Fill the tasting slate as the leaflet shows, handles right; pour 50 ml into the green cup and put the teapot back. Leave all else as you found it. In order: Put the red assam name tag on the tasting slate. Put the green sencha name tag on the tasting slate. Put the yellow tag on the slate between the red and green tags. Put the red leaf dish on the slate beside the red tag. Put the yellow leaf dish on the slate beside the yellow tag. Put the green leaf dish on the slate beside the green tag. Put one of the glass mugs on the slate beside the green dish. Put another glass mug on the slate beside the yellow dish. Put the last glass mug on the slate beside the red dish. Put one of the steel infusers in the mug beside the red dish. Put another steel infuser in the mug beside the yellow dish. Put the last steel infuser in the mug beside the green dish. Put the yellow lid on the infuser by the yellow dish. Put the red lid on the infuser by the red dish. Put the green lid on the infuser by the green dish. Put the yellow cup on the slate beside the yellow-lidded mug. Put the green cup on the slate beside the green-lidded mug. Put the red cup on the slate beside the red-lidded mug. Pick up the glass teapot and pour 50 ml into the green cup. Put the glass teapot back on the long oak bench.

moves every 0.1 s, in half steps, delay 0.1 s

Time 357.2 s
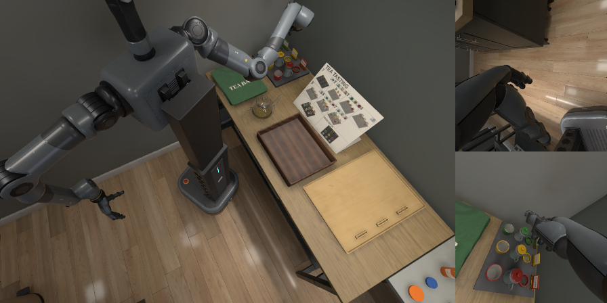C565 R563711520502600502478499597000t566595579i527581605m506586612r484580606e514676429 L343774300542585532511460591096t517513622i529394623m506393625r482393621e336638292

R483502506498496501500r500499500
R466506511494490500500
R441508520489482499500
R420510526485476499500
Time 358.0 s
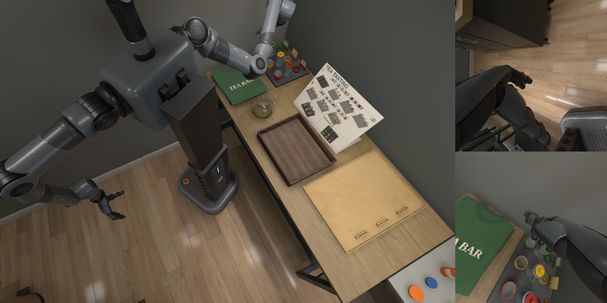C565 R534715528506599484450517585000t567595579i527581604m506585611r484579606e513677435 L343774300542585532511460591096t517513622i529394623m506393625r482393621e336638292

R398520521478468499500
R399522514477470499500
R404526502475472500500
R409528492475472500500
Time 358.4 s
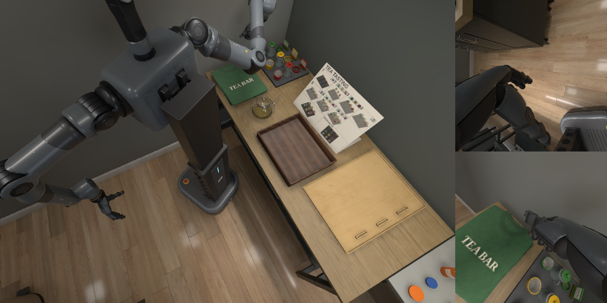C565 R512720530512594469433531567000t567595579i527581604m506585611r484579606e513677444 L343774300542585532511460591096t517513622i529394623m506393625r482393621e336638292

R415532480475472500500
R420536470473474501500
R424538460472474499500
R428538454472474499500e497496518
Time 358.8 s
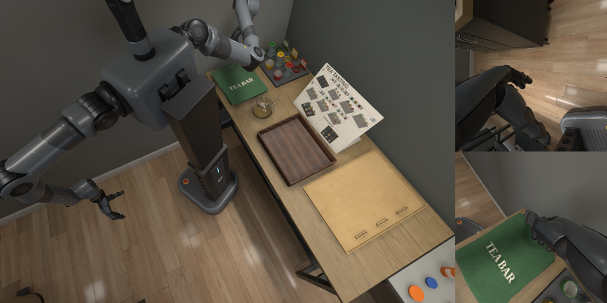C565 R495727524522586454422543545000t567595579i527581604m506585611r484579606e511678448 L343774300542585532511460591096t517513622i529394623m506393625r482393621e336638292

R434538448470476499500e506484517
R439538444470478497500e507480521
R444536440470478497500e508480523
R450534439470478497500e506478525
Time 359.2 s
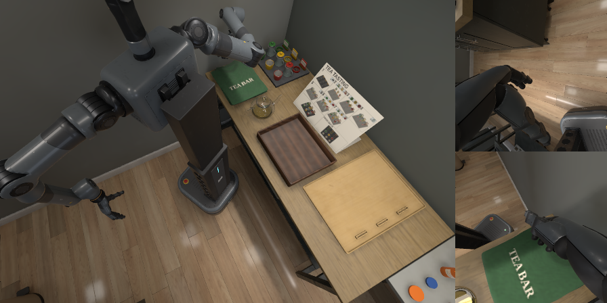C565 R482735511533574441417552519000t567595579i527581604m506585611r484579606e512674453 L343774300542585532511460591096t517513622i529394623m506393625r482393621e336638292

R457530434470478497500e504480526
R462528430470478497500e501480527
R467526427470478497500e499482530
R470524428470478497500e496484531
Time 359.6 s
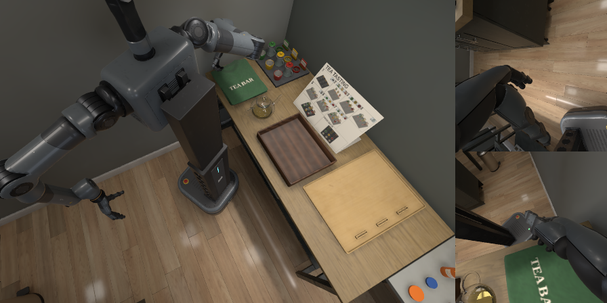C565 R474741496546558433418556492000t567595579i527581604m506585611r484579606e512670459 L343774300542585532511460591096t517513622i529394623m506393625r482393621e336638292

R474520429469478496500e490490533
R477516432469478496500e487492536
R480514433470478497500e485490539
R482510434470478497500e482490542
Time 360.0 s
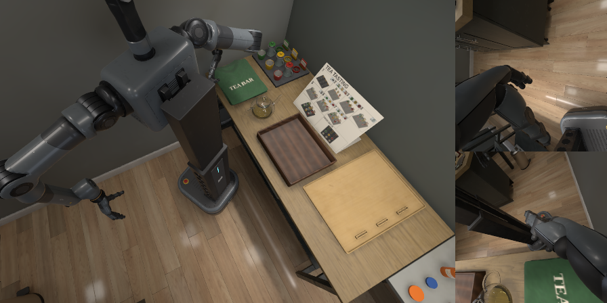C565 R469744480560540431424554465000t567595579i527581604m506585611r484579606e510668467 L343774300542585532511460591096t517513622i529394623m506393625r482393621e336638292

R486508437470478497500e478500535
R489508441470478497500e473506534
R488506445470478499500e470506535
R487504449473476501500e466508537
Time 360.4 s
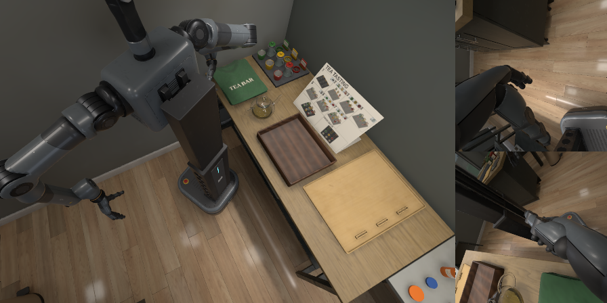C565 R467745467573523435433545441000t567595579i527581604m506585611r484579606e504668475 L343774300542585532511460591096t517513622i529394623m506393625r482393621e336638292

R485502454473474501500e461514534
R487502460473472501500e456518533
R486504465475472502500e454520532
R485504469478472503500e451520529
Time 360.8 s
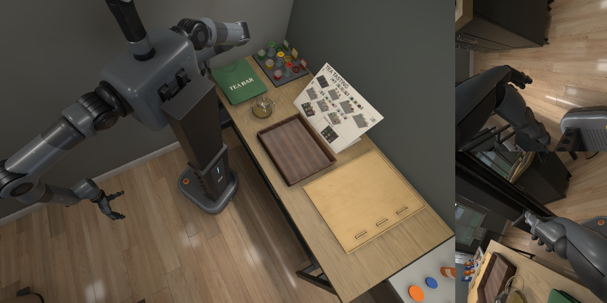C565 R465746459585512449448531421000t567595579i527581604m506585611r484579606e495672482 L343774300542585532511460591096t517513622i529394623m506393625r482393621e336638292

R485506475478470503500e447522526
R485508482480468504500e443524525
R487510485482466504500e442522523
R489512487485466505500e442518521
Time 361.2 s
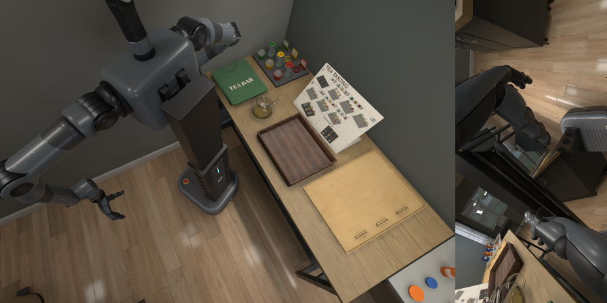C565 R463747455595507469468517407000t567595579i527581604m506585611r484579606e483677488 L343774300542585532511460591096t517513622i529394623m506393625r482393621e336638292

R496516489487466506500e445516518
R507518489489464506500e448512515
R520522485491462505500e453510511
R535526480492462507500e461508509
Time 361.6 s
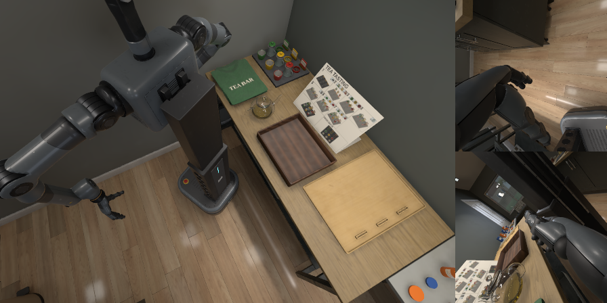C565 R464751453599509495494508401000t567595579i527581604m506585611r484579606e471680491 L343774300542585532511460591096t517513622i529394623m506393625r482393621e336638292

R561526469492466507500e480506503
R583524458492468507500e504508492
R594516448492476507500
R596508441491484505500
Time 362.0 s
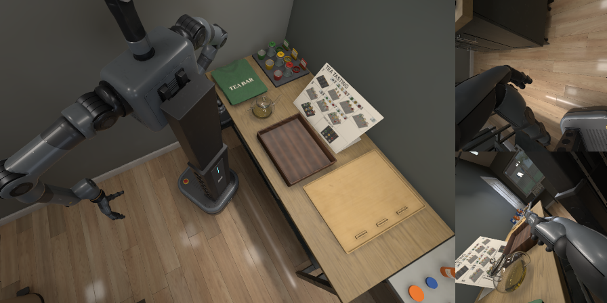C565 R480757446598513517517503401000t567595579i527581604m506585611r484579606e471682490 L343774300542585532511460591096t517513622i529394623m506393625r482393621e336638292

R595504443491490505500
R587508450493492504500
R572520468494494502500
R556532486496496501500
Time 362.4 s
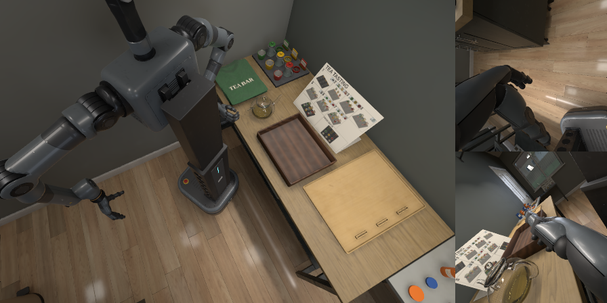C565 R499759436596516523524498403000t567595579i527581604m506585611r484579606e478683485 L343774300542585532511460591096t517513622i529394623m506393625r482393621e336638292

R540534499
R527528506498500501500
R513518506
hold
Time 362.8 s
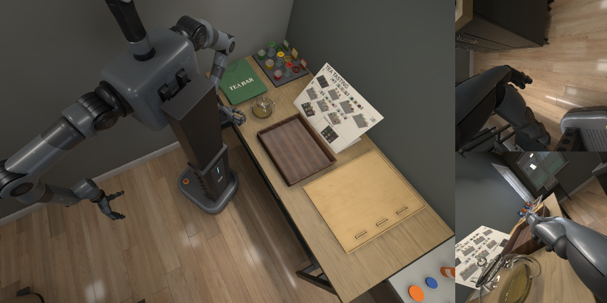C565 R505765436596517524524497403000t567595579i527581604m506585611r484579606e479685482 L343774300542585532511460591096t517513622i529394623m506393625r482393621e336638292

hold
hold
R511506507
R521514512
R528516516
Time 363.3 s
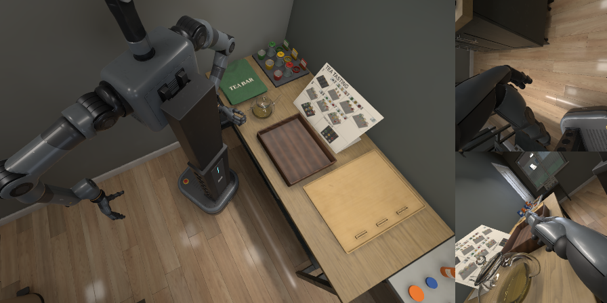C565 R507766437596517524524497403000t567595579i527581604m506585611r484579606e479685482 L343774300542585532511460591096t517513622i529394623m506393625r482393621e336638292

R533514518
R535508518
R535504516
R530500513
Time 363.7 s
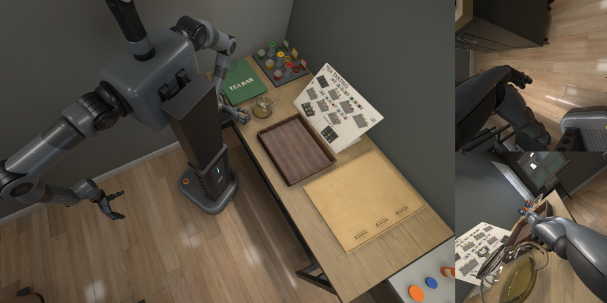C565 R513769441596517523524497403000t567595579i527581604m506585611r484579606e481685481 L343774300542585532511460591096t517513622i529394623m506393625r482393621e336638292

R523500511
R513500508
hold
hold
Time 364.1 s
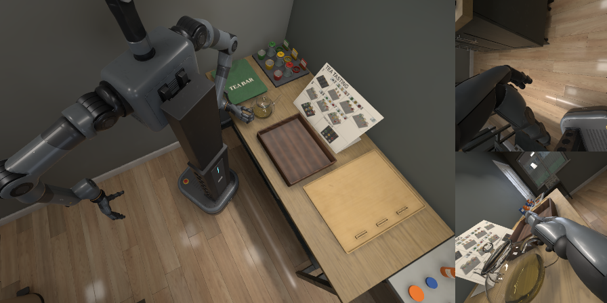C565 R518769443596517524524497403000t567595579i527581604m506585611r484579606e482684482 L343774300542585532511460591096t517513622i529394623m506393625r482393621e336638292

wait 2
Ri499494503m500494504r501494503
Rr501495503
Ri499491499m500493503r500499503
Ri499490496m500488496r500503503
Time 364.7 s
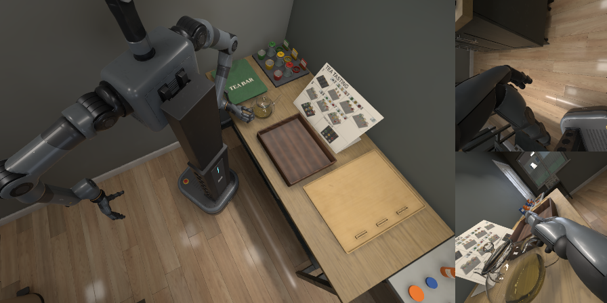C565 R518769443596517524524497403000t567595579i527575607m506580614r485574609e482684482 L343774300542585532511460591096t517513622i529394623m506393625r482393621e336638292

Ri499490496m500488495r500504503
Ri499490495m500489495r500503503
Ri499491494m500490494r500503503
Ri499491494m500490494r500504503
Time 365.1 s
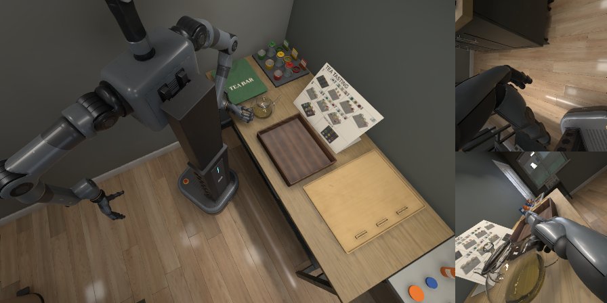C565 R518769443596517524524497403000t567595579i526562601m506566609r484579613e482684482 L343774300542585532511460591096t517513622i529394623m506393625r482393621e336638292

Ri499492494m500491493r500504502
Ri500493493m500491493r500504502
Ri500493493m500492492r500504502
Ri500494493m500493492r500504502
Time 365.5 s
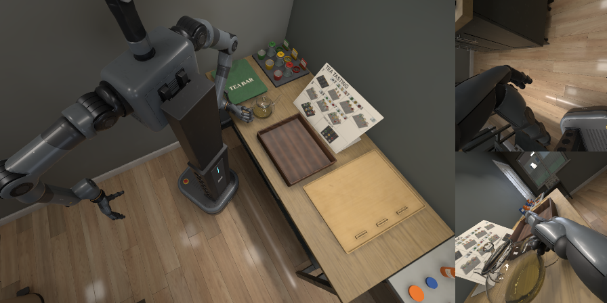C565 R518769443596517524524497403000t567595579i525552592m506553600r484584616e482684482 L343774300542585532511460591096t517513622i529394623m506393625r482393621e336638292

Ri500495492m500493492r500504502
R503500501i500495492m500494491r500504502
R504500501500502500500i500496492m500495491r500504502
R507500502i500497492m500495491r500504501
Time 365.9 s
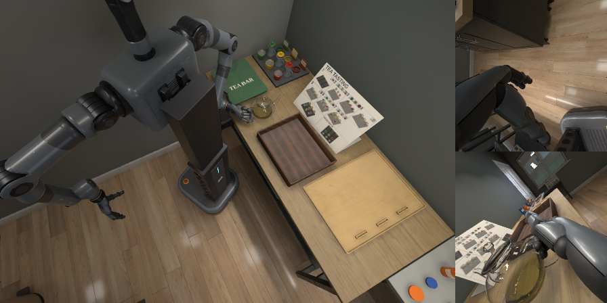C565 R518769443596517523524497403000t567595579i524545582m506545588r484590619e482683482 L343774300542585532511460591096t517513622i529394623m506393625r482393621e336638292

R508500504i500497492m500496491r500505501
R509498503i500498492m500497491r500505501
R508496504i500498492m500498491r500504501
R508496504i500499493m500498491r500504501
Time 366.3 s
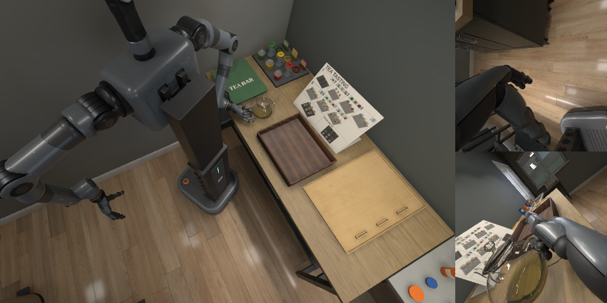C565 R519769443596517523524497403000t567595579i524542571m506540576r483596620e483683482 L343774300542585532511460591096t517513622i529394623m506393625r482393621e336638292

R508498504i500499493m500499491r500504501
R507498502i500500493m500500493
Ri500500493m500502496r500501500
R503498501i500502495
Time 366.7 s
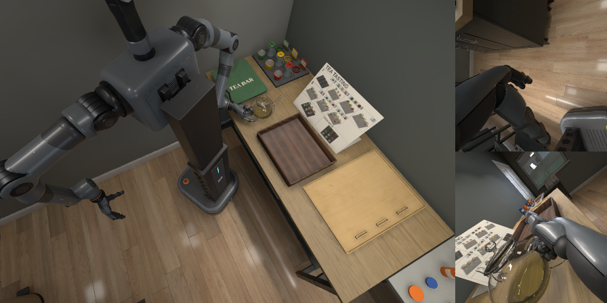C565 R521769444596517523524497403000t567595579i525541562m506539566r483601621e483682482 L343774300542585532511460591096t517513622i529394623m506393625r482393621e336638292

Ri500502499
Ri500503504 L500500500
Ri500501506
Ri500500507
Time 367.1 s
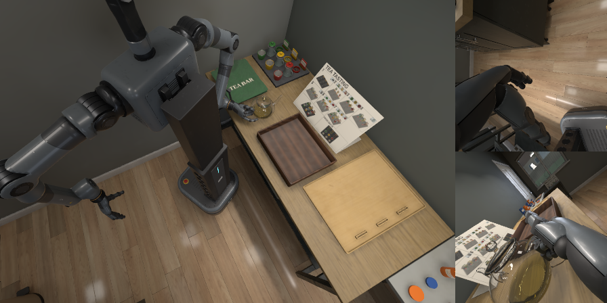C565 R521768444596517523524497403000t567595579i525543562m506540565r483600621e483682482 L343774300542585532511460591096t517513622i529394623m506393625r482393621e336638292

Ri500500506
Ri500499505
Rt500492504i500497502
Ri500496500
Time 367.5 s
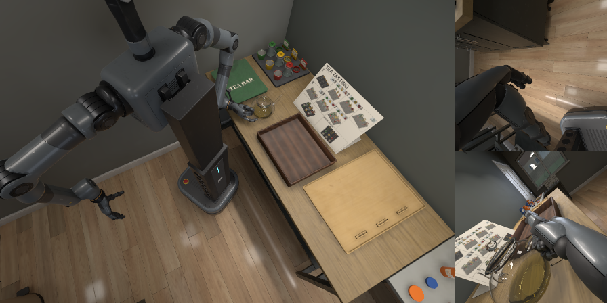C565 R521768444596517523524497403000t567594579i525542570m506540565r483600621e483682482 L343774300542585532511460591096t517513622i529394623m506393625r482393621e336638292

Rt499492503i500500493
Rt497491502i500500493
Rt494494501i500500493
Rt491498499i500501494
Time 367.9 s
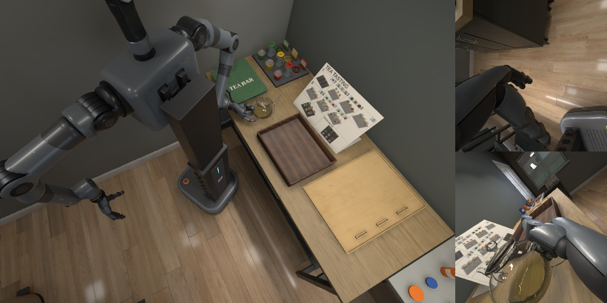C565 R521769444596517523524497403000t564584584i525541564m506540565r483600621e483682482 L343774300542585532511460591096t517513622i529394623m506393625r482393621e336638292

Rt488501497i500502497
Rt490501498i500504501
R497498499t493500499i500503504
Rt495499501i500501505
